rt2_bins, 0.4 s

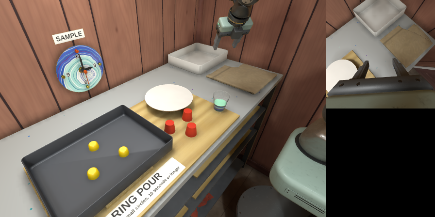R 477 3 236, 36 -33 -87, -62 -78 4, 69. Camera 137 710 490, 56 -57 -61, -72 -69 -2

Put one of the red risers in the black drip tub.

0 117 175 105 128 122 174 135
